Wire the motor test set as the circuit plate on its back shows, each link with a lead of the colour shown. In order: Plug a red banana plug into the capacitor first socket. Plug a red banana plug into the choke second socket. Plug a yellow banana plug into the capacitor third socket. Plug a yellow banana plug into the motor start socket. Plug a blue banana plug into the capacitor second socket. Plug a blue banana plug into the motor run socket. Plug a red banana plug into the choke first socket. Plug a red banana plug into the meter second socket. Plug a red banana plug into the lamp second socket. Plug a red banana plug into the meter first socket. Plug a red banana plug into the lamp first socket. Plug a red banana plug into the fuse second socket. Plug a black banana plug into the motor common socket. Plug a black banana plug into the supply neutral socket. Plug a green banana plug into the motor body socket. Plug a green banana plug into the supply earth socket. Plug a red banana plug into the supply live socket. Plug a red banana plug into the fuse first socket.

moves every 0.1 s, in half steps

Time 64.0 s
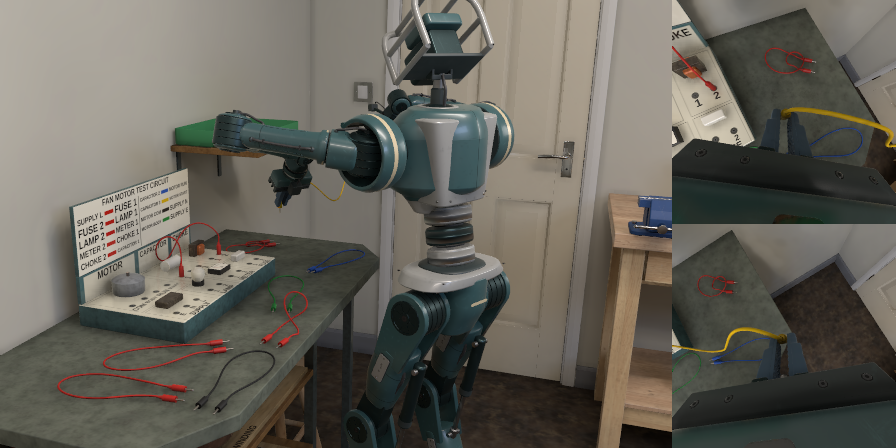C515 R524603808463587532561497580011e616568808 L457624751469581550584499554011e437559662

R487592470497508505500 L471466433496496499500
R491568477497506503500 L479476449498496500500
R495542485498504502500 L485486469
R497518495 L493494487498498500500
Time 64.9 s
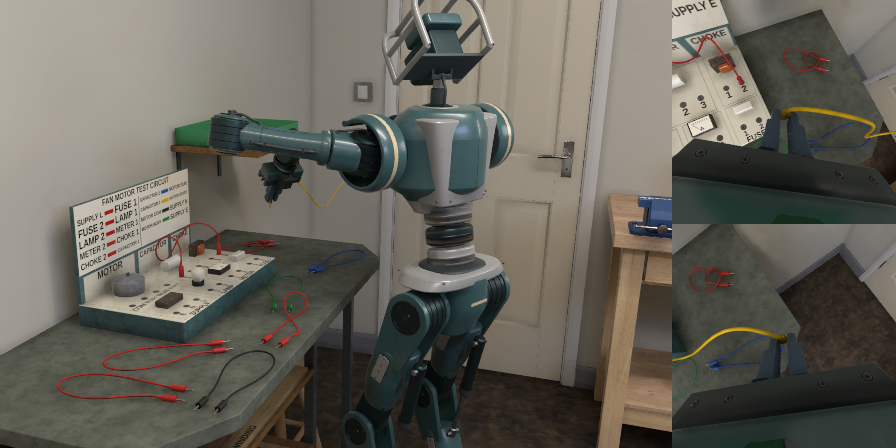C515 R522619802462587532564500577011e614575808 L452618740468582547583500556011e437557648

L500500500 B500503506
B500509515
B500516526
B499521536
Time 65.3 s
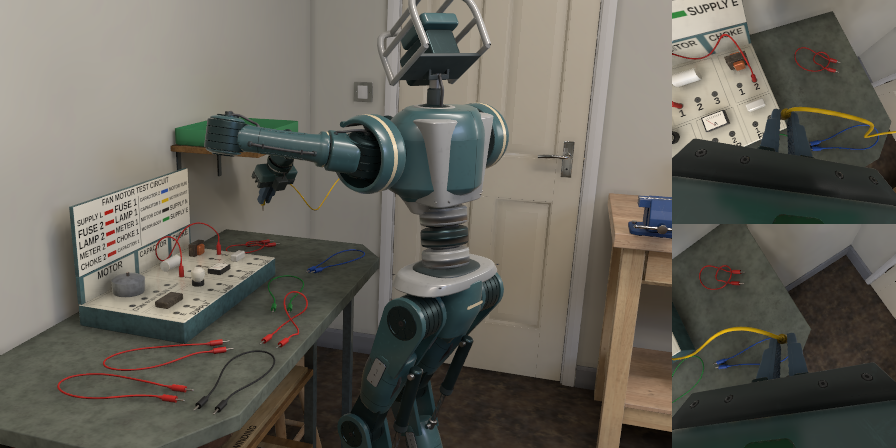C515 R512619797460587530560500580011e607575808 L446618731465582545580501560011e436557641

B498526546
B498530554
B498534559
B498536562
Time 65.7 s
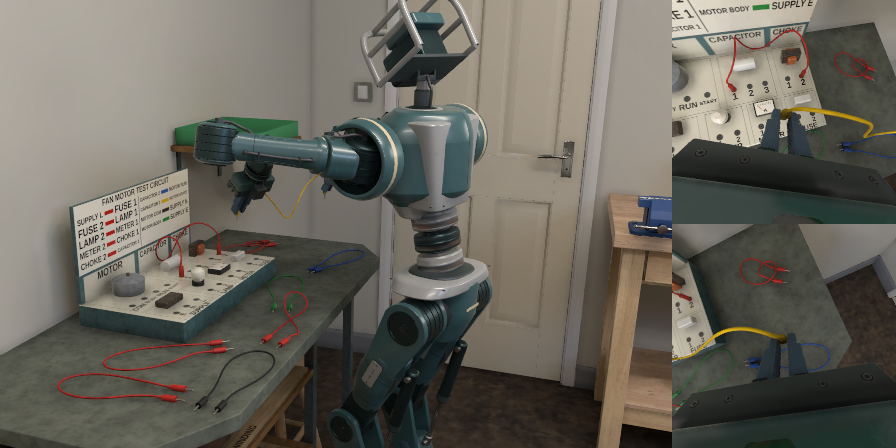C515 R486619778456587523547500589011e580575804 L431618702458582539569500572011e436557613

B498537564
B498535562
B498534561
B498532556
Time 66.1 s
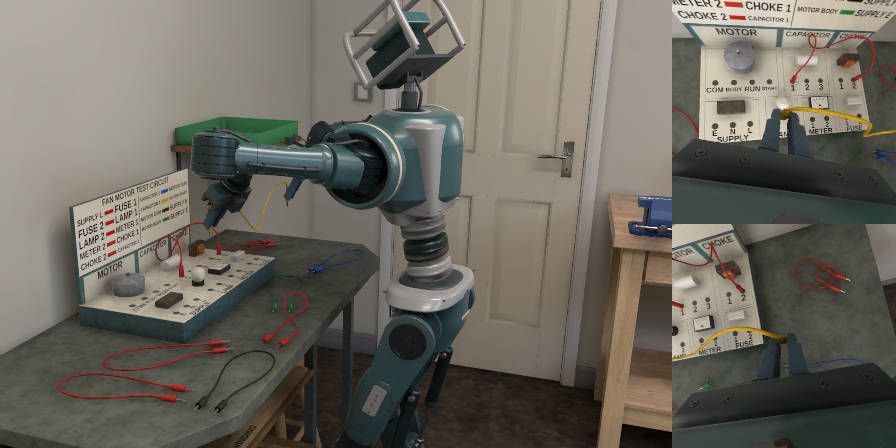C515 R460619751452587515530500595011e547575793 L420618666452582531555500584011e441557580

B499528549
B499523541
B499518532
B499512522
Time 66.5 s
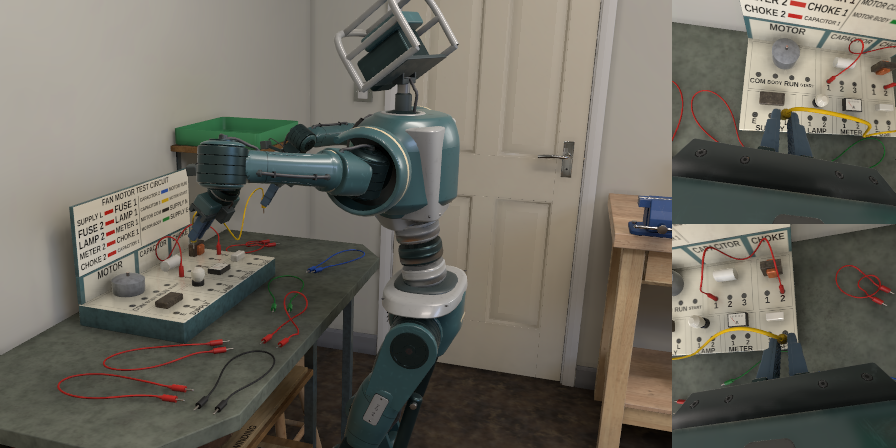C515 R448619734451587510520500598011e526575783 L417619645449582526546500589011e448557558

B500506510
hold
R501500504498500500500
hold
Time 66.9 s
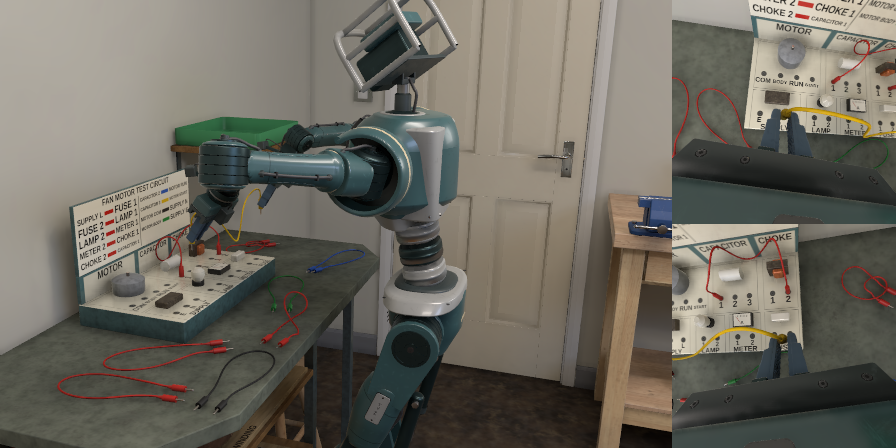C515 R446619731451587509518500598011e524575781 L416618642448582525544500590011e449557555

hold
R500500498
hold
hold
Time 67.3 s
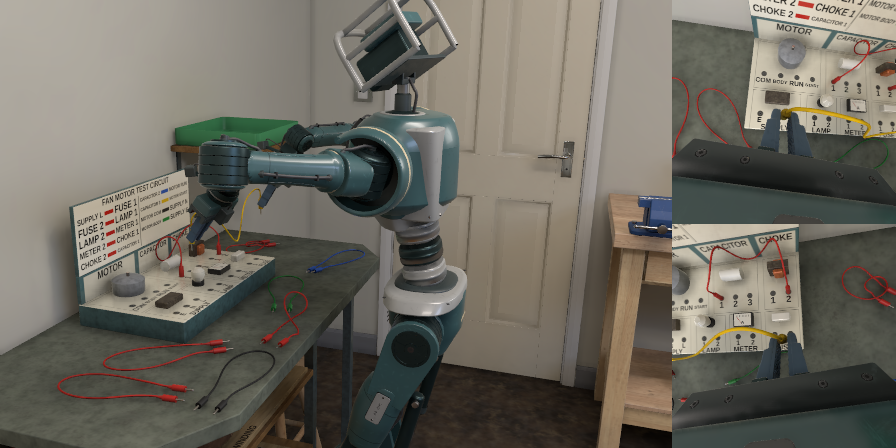C515 R446619731451587509518500598011e524575781 L416618642448582525544500590011e449557555

R489500496500498500500 L492500510
R473498490 L480500523
R444498480500494500500 L463502545
R422496472500492500500 L450502560
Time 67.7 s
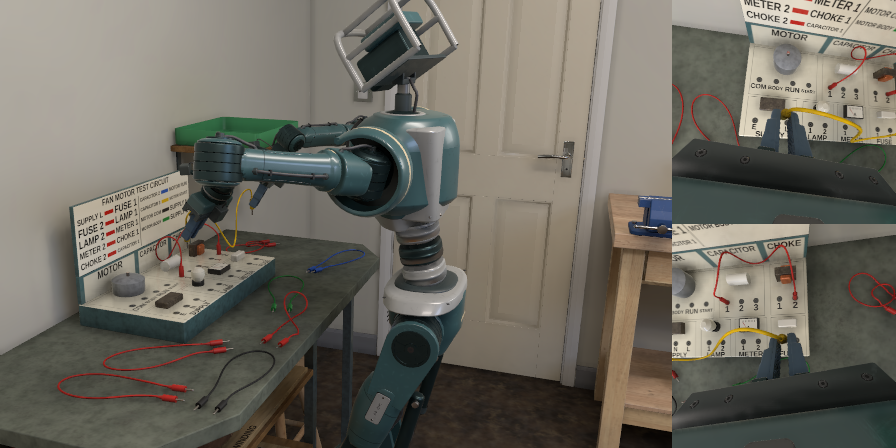C515 R438619728451587507515500599011e519576779 L411619648449582525544501590011e446557560

R407496467500490500500 L440500573
R402496466500488500500 L439500575e466494579
R398496465500488502500 L438500579e470494585
R401498469500488502500 L441502577e475502581
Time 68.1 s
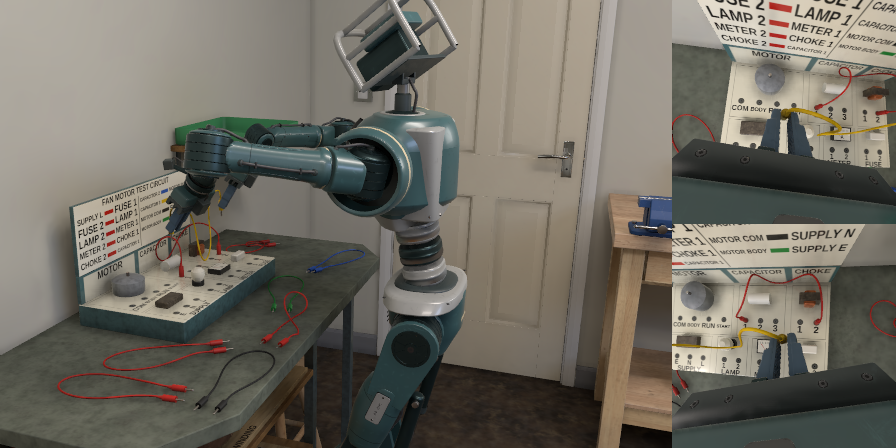C515 R418618721451587503507500600011e502576770 L398619664449582525544501590011e439556576

R412506472500490502500 L449512567e481512570
R423516474500490502500 L458522559502502502500e485520561
R444534480500492502500 L468536542e490522545
R466552485500494500500 L482550529
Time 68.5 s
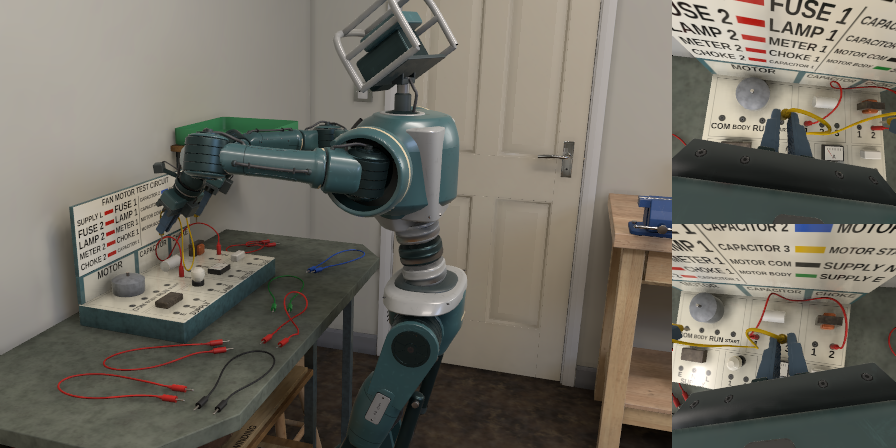C515 R403623716450587500501500600011e492578760 L390625675449582526545500589011e435560590

R488568490500496500500 L495564515
R501576496500496502500e503530497 L501570506
R507578496 L506572501
R510574498500498500500 L507568496
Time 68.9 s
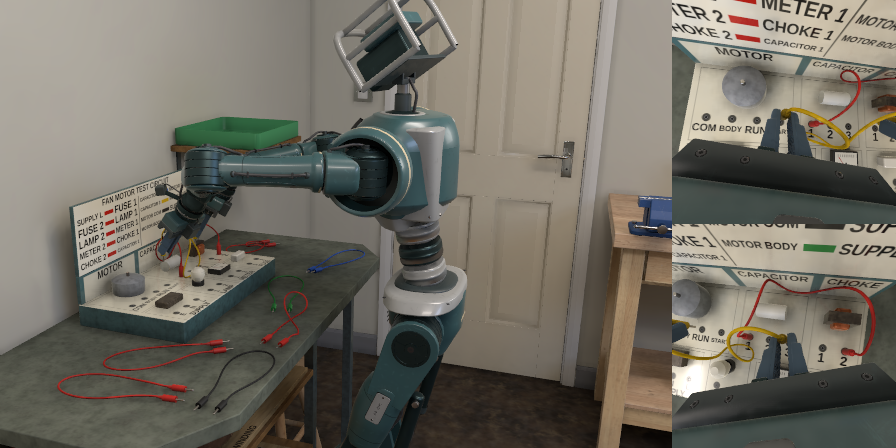C515 R403638714450587499498500600011e491584759 L391640677448582526545500589011e434568594

R507560496 L506558499
R504544499 L504544499e500520508
R502528500 L502528500e500506508
R502516500 L502514500e499504506
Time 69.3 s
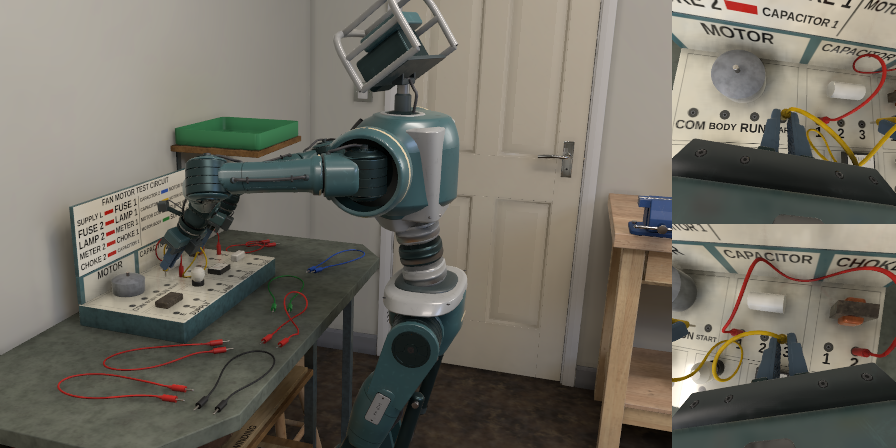C515 R404647714450587499498500600011e492589758 L391648677448582526545500589011e434572595

R502506500 L500506500
hold
hold
hold
R500508502 L500508502500500498500
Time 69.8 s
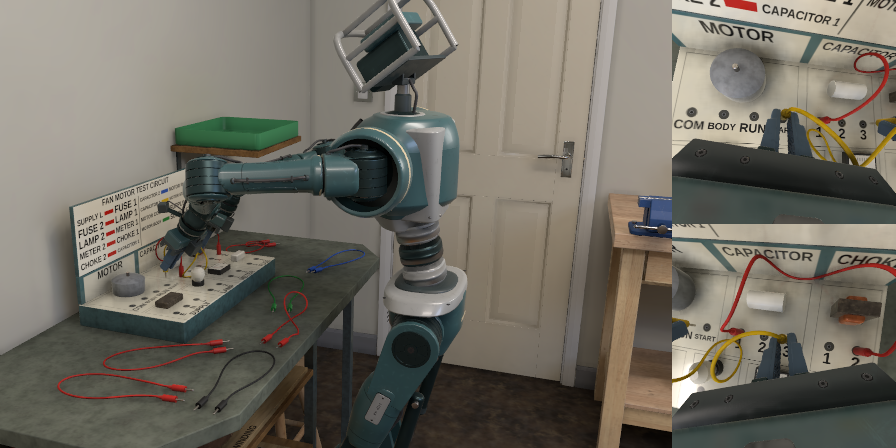C515 R404647714450587499498500600011e492590758 L391649677448582526545500589011e434573595

R503514503500500502500 L503516503
R503520505 L503520503
R503518503 L503520503
R502516502 L500514502
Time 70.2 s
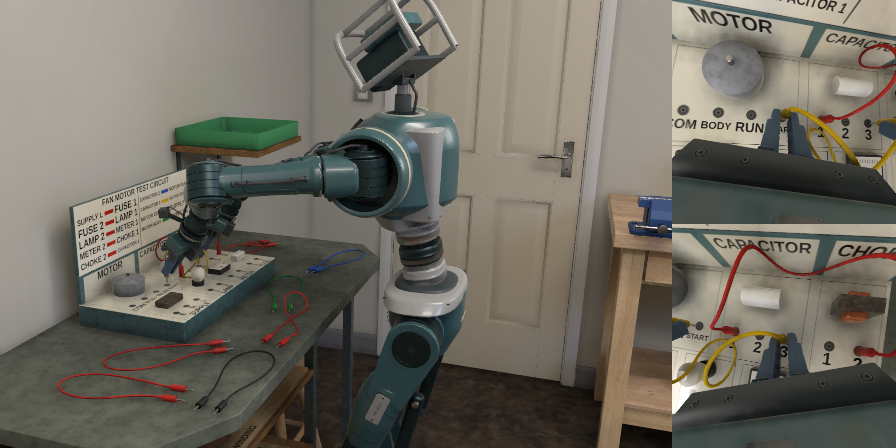C515 R404651715449586499498500600011e493592758 L392653677449582526545500589011e434575596

R500510500 L500512500
R500508498 L500508500
R500506498 L500508500
R500506500 L500506500
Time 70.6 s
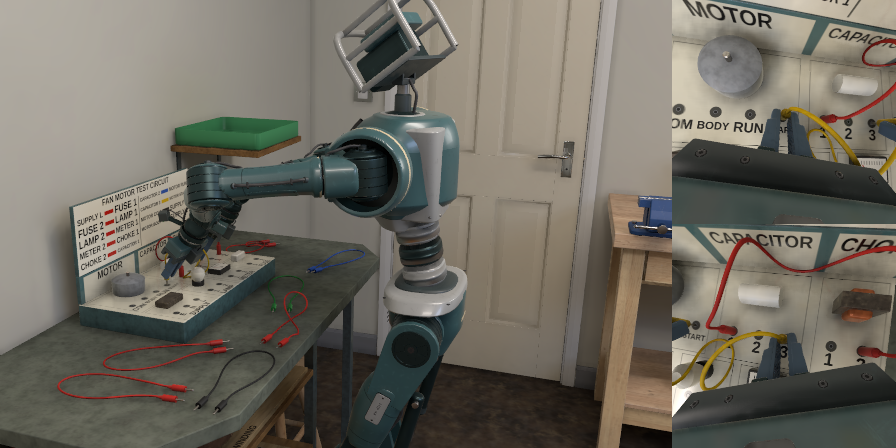C515 R404653715449586499498500600011e493592758 L392654677449582526545500589011e434576597

R500506502 L500504502
R500506502 L500504500
R500506500 L500504500
hold
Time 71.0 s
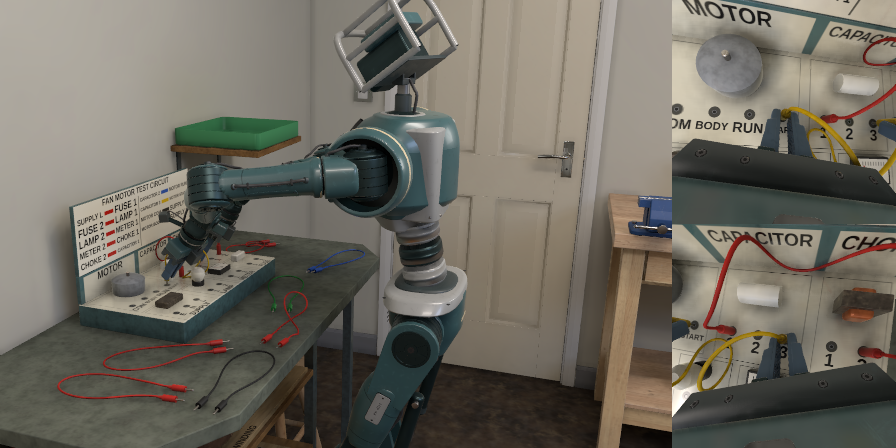C515 R404653715449586499498500600011e493593758 L392655677449582526545500589011e435577597

L500504500500500498500
hold
hold
L500510500
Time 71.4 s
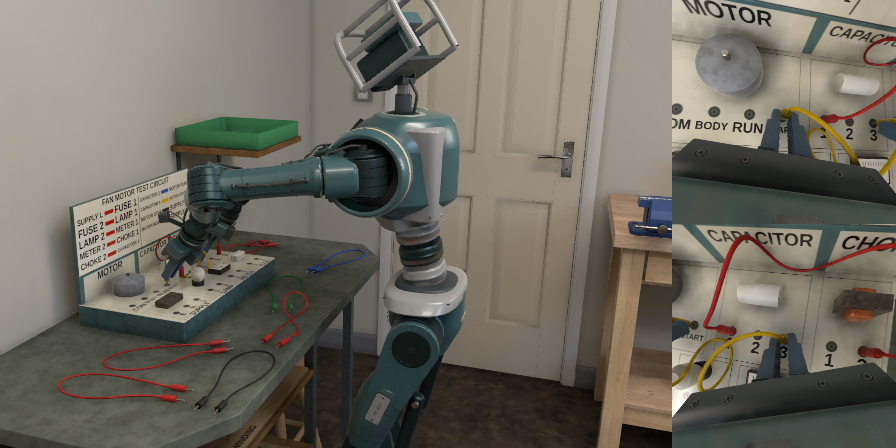C515 R404653715449586499498500600011e493593757 L392655677449582526545500589011e435577597

L500518500
L500524500
L500524500
L500528500
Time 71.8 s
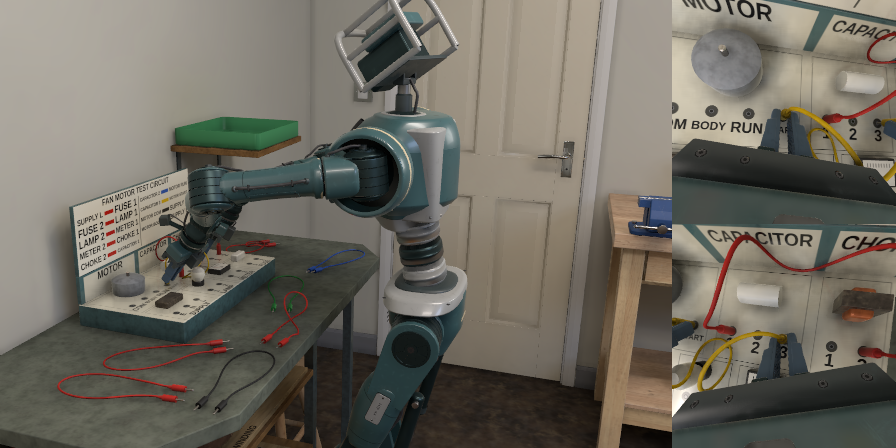C515 R404653715449586499498500600011e493593757 L392657677449582526545500589011e435579598

L500532500
L500528500
hold
hold
R500512500 L500516500
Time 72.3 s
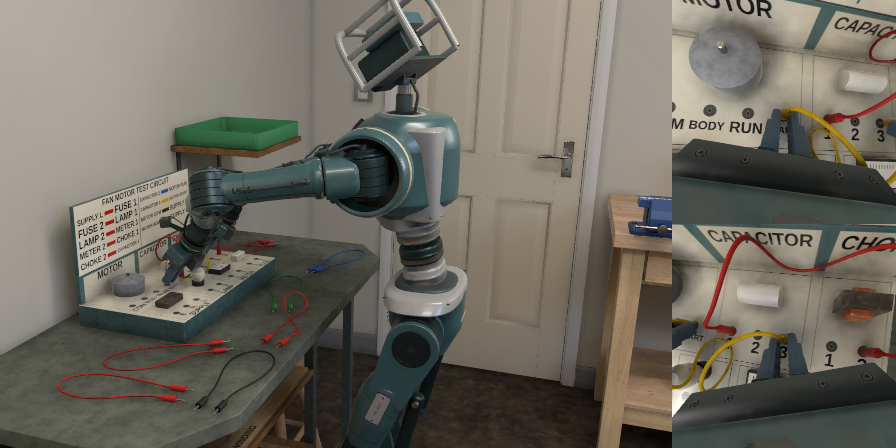C515 R404653715449586499498500600011e493593757 L392658677448581526545500589011e435580598

R500518500 L500506500
R500524500 L500500500e499492504
R500526500 L500496500e499490504
R500528500 Le499494504
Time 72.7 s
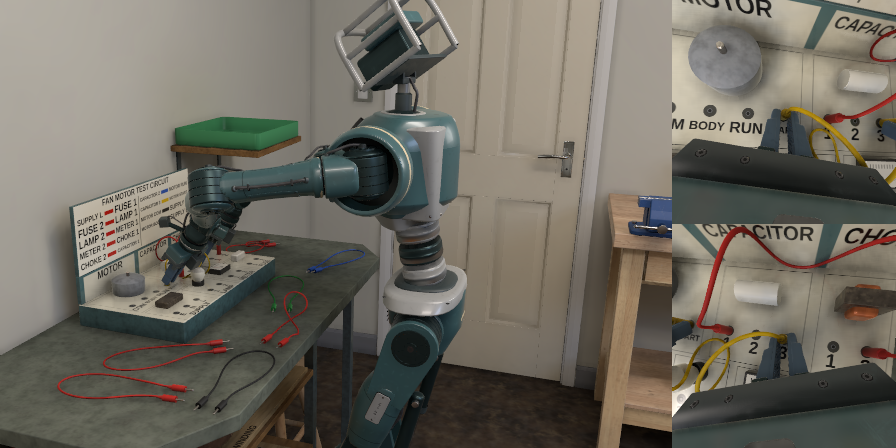C515 R404655715448586499498500600011e493594757 L392658677449582526545500589011e435579598

R500534500
hold
hold
R500516500
R500508500
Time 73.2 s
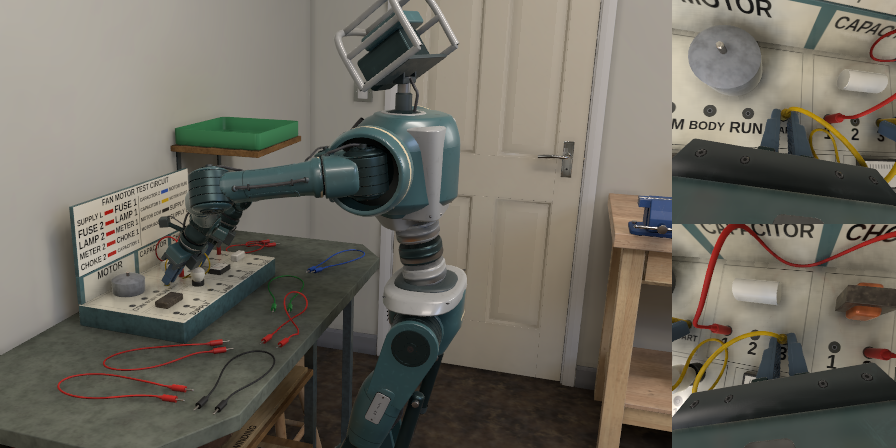C515 R404656715448586499498500600011e493594757 L392658677449582526545500589011e435579598

R500502500
R500496500
hold
hold
